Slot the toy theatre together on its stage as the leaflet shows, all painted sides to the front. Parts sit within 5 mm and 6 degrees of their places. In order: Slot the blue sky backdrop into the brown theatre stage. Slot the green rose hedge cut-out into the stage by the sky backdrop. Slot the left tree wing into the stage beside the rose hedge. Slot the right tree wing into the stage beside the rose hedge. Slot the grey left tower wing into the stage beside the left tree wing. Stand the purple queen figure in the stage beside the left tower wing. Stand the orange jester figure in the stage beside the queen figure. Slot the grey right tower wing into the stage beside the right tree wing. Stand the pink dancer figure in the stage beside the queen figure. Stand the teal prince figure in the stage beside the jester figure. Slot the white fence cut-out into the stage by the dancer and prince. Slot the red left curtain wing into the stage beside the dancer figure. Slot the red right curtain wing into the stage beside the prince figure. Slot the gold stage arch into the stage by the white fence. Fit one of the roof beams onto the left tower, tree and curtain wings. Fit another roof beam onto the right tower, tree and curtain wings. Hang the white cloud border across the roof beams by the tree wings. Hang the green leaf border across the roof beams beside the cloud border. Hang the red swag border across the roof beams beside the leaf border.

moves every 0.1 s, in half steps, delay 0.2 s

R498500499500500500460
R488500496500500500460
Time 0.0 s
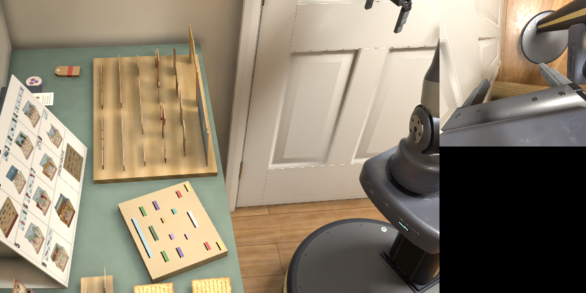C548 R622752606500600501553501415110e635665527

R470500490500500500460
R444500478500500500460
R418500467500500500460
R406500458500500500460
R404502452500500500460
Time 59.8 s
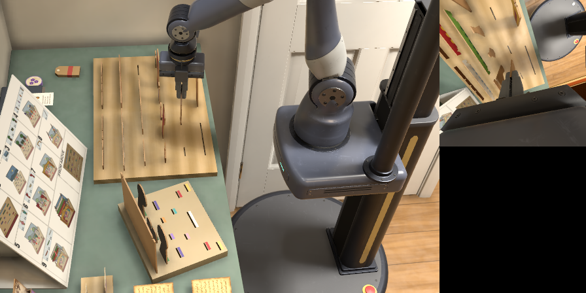C548 R486778546499600500599501489002e553666542

R505488419497568500500
R505490419498570499500
R503492418498570499500
R503492418500570500500
R505494419499570502500
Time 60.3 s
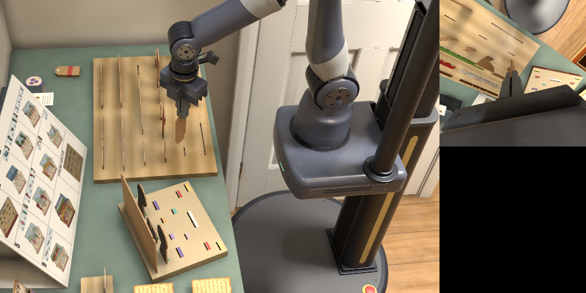C548 R488774523500600500573501432002e555666536

R505494419499568502500
R503494418497568500500
R503496418498568499500
R503498418498570499500
R502500420500570500500
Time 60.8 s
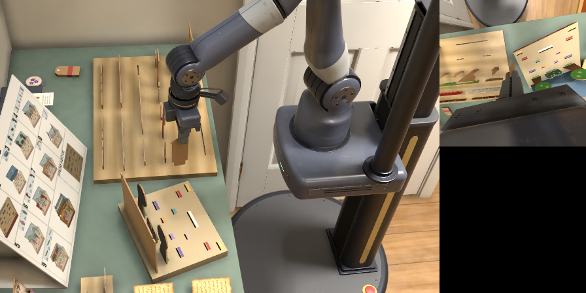C548 R489773500499600500517500402002e553667528

R502500420499570502500
R502500420497568500500
R501502418497568500500
R501506418500568500500
R501510418500570500500
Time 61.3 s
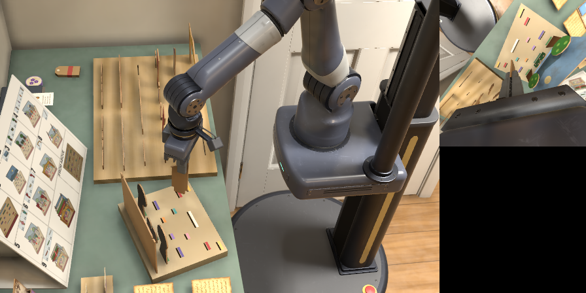C548 R490773479499600500460500408002e549670520

R500516416497566500500
R499524414497560500500
R499536427500540500500
R499548447500518500500
R500544473
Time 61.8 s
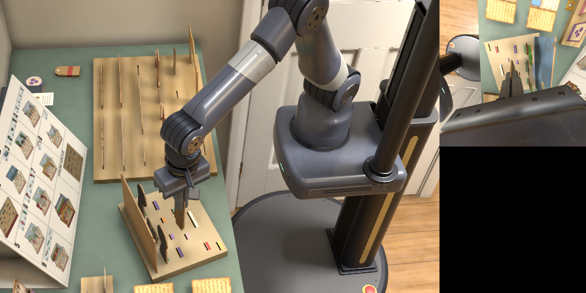C548 R490778453500600500412500452002e542679504

R500534493
R502518501
hold
hold
hold
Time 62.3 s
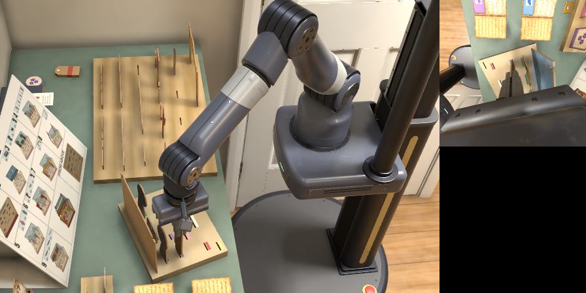C548 R490787448500600500410500456002e539683500

hold
hold
R502498504
hold
R500498503
hold
R500498503
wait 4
R502500501499502502505
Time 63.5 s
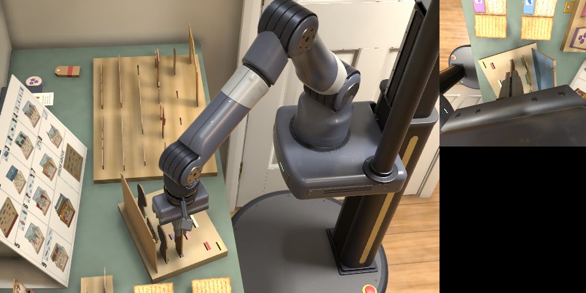C548 R490787448500600500410500455002e539683500

R500504500
R500506500
R502510501
R503514502
R502518504501500498505
R500524503501500498500
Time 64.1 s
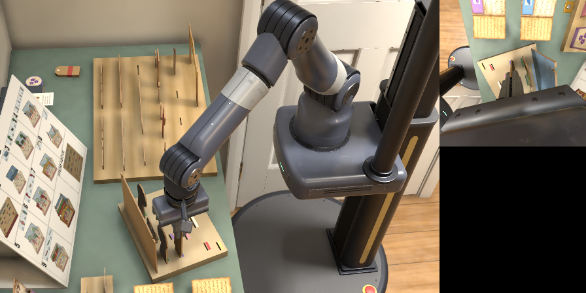C548 R490789448499600499410499456003e539683499

R500528503
R502526504500500500505
hold
R502526504501500498500
hold
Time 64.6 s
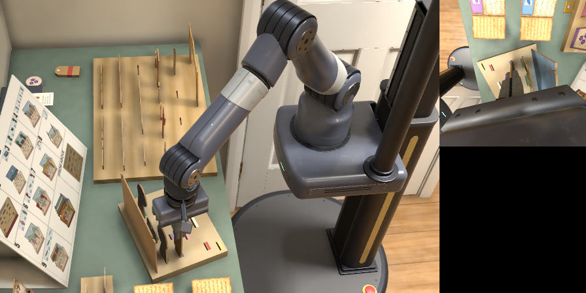C548 R490789448499600499410498456003e539684499

R502514504
R502506504
R502498504501500498510
R502496504
hold
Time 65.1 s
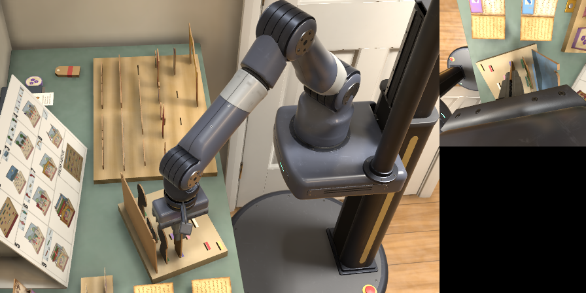C548 R490790448499600499410499456004e538684499

hold
hold
R502496501
R502494501
R500490503
R500490503
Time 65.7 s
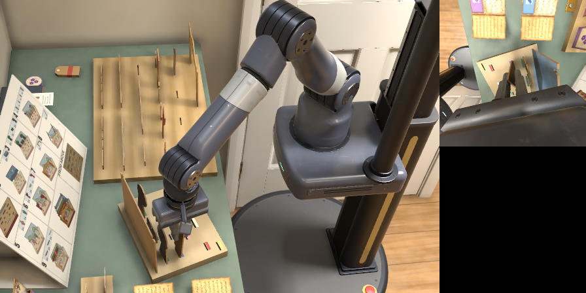C548 R490790448500600499410499456013e539684499

R502492501
hold
hold
R500500503
hold
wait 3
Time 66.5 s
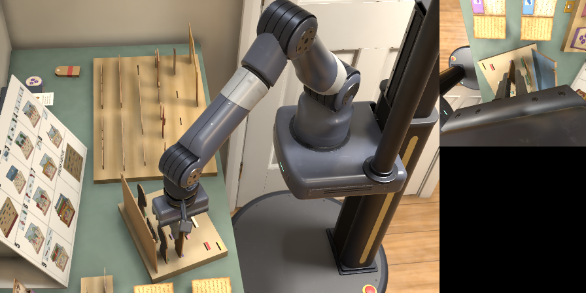C548 R490788448500600499410499456013e539683499

hold
R500498503500500500487
hold
hold
hold
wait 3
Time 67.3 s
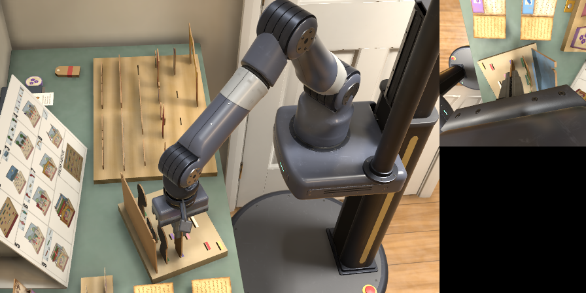C548 R490788448500600500410500456002e539683499

hold
hold
R502494501
R502490501
hold
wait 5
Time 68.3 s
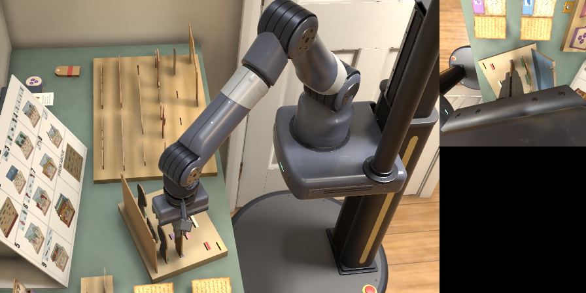C548 R490787448500600500410500456002e539683500

R502498504500500500505
R502502504
R502506504
R500510503
R500512503
R500516503
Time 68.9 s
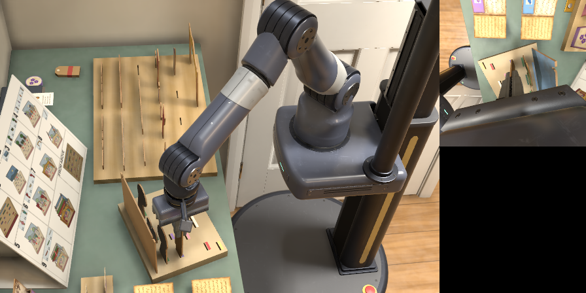C548 R490789448500600500410500456003e539683499

R502514501
R502512501
hold
hold
R500500503499500502505
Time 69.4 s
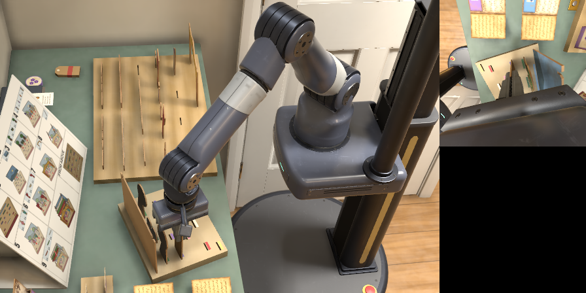C548 R490792448500600500410500456003e538685498

hold
R500500503500500500500
hold
hold
R500498503500500500514
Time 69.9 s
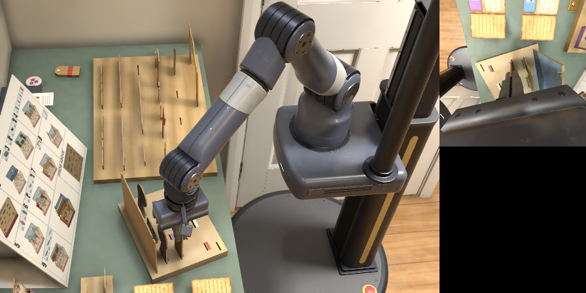C548 R490792448500600499410499456003e538685498

hold
R502496501
R502492501
R502478501
R501460506500500500506
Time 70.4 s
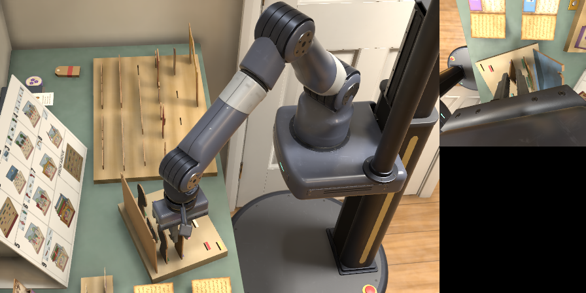C548 R490792448500600500410500456017e538684498

R498446526
R495440551
R489446579500502500500
R486460597500506500500
R486474607500508500500
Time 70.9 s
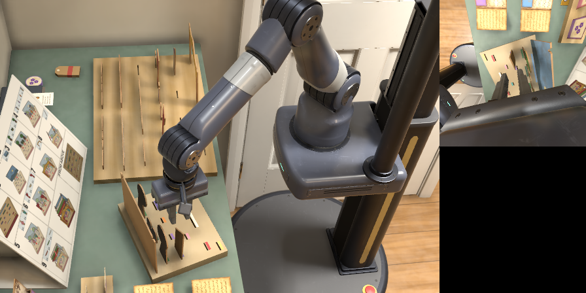C548 R488779458500600499410499457023e542677508

R486482609500508500500
R486488609500508500500
R485490608500508500500
R485492611502510501500
R485496611502510501500
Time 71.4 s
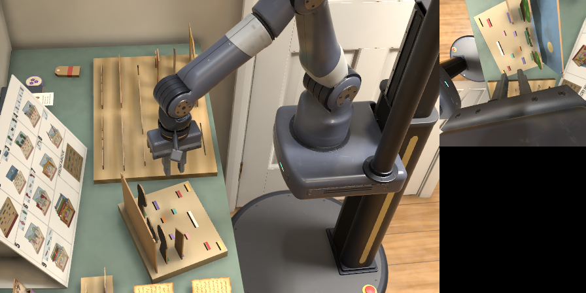C548 R484774487500600499407499464023e546670523

R485498611500508500500
R485498611501508498500
R485500608503508500500
R484502610502510501500
R484502610502510501500
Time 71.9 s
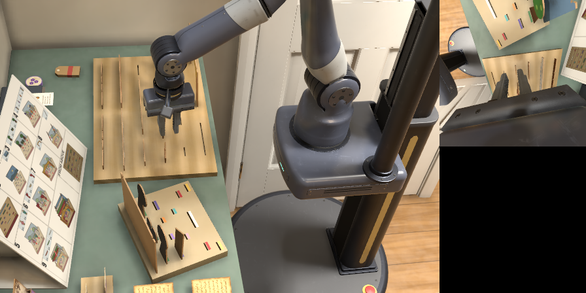C548 R479774517500600499404499472023e548668534

R485504611500508500500
R485506608500508500500
R485508608503508500500
R485512608503510500500
R484516605500510500500
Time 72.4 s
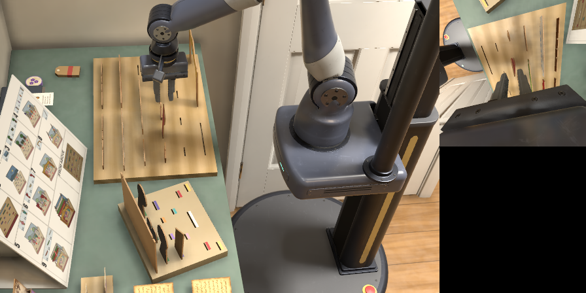C548 R475775544499600499402499479023e546669542

R483522607500508500500
R487530602502504501500
R488542583502502501500
R492550561
R496548532
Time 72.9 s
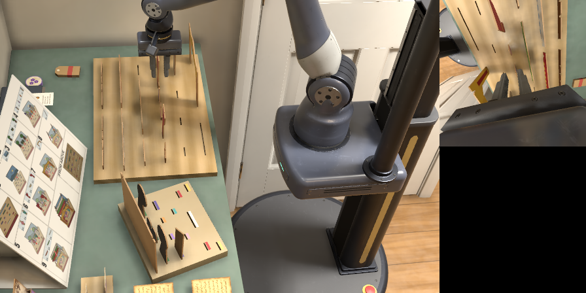C548 R470783575499600499401499486023e536675555

R499536512
R500520500
hold
hold
hold
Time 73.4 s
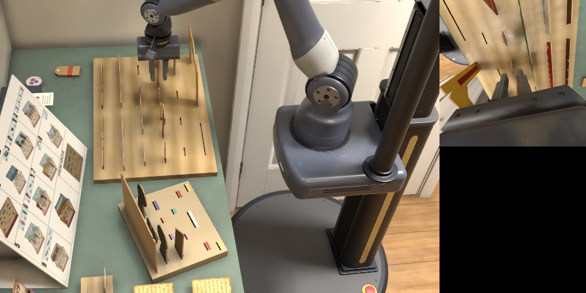C548 R469791579499600500401499486023e531678558

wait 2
R502498497
hold
R501500498
R500500500
hold
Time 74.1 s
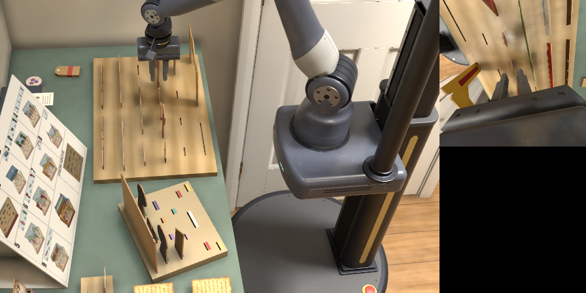C548 R469791578499600500401499486023e531678558

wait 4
R502510501
R502524501
R502536501
R501544498
R501538498
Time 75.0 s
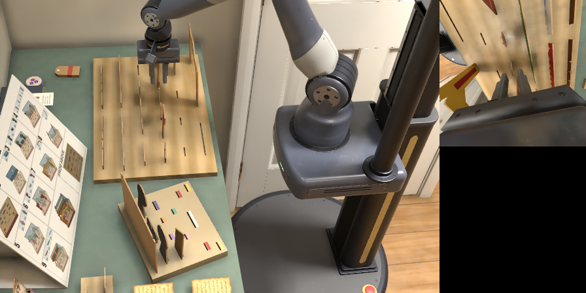C548 R469795579499600500401499486023e530679559

R503526500
R502510501
hold
hold
R503500500502500501478
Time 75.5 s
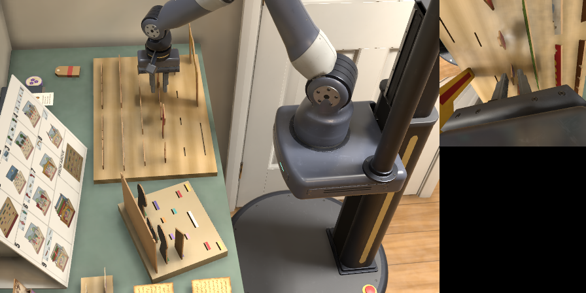C548 R469802579499600500401499486023e525683560

hold
hold
R500498500
hold
hold
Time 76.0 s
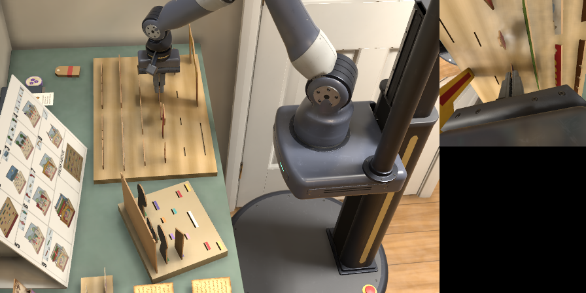C548 R469802579499600500401499486003e525682560

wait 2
R500484500
R502468497
R512452484500498500500
R527442467500492500500
R539448447500472500500
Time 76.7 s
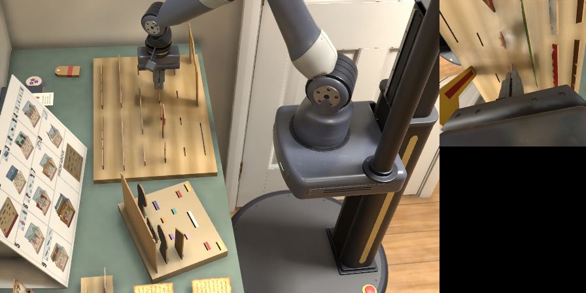C548 R470796577499600500401499485003e529679558

R547460433500452500500
R547472430498438499500
R541480431498432499500
R534486431498430499500
R528488431500430500500
